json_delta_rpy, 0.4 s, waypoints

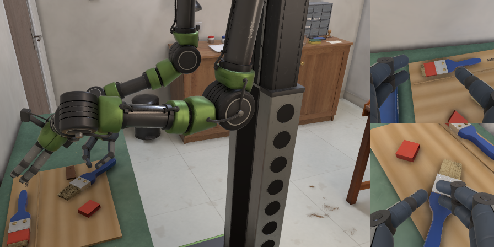R 452 -75 75, 49 61 -62, 84 -52 15, 11, tips 0 -14 145, 12 13 146, -12 15 148. L 607 146 243, 68 -18 -71, -26 -97 0, 61, tips 0 39 146, 12 -39 147, -12 -39 147. Base. Camera 471 885 677, -30 -84 -45, -94 34 -1

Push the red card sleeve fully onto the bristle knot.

{"right": {"position": {"x": -17.5, "y": -22.5, "z": 8.0}, "rotation": {"roll": -5.5, "pitch": 4.1, "yaw": -0.2}, "thumb": {"thumb_x": 0.0, "thumb_y": -0.8, "thumb_z": 0.0}, "index": {"index_x": 0.0, "index_y": 0.1, "index_z": 0.0}, "middle": {"middle_x": 0.0, "middle_y": -1.1, "middle_z": -1.5}}, "left": {"position": {"x": 0.1, "y": 0.0, "z": -0.5}, "grip": 0.49, "thumb": {"thumb_x": 0.0, "thumb_y": -0.1, "thumb_z": 0.1}, "index": {"index_x": 0.0, "index_y": -0.1, "index_z": -0.2}, "middle": {"middle_x": 0.0, "middle_y": -0.1, "middle_z": -0.2}}, "base": {"forward": -0.2, "left": 0.2, "turn_left": 0.0}}
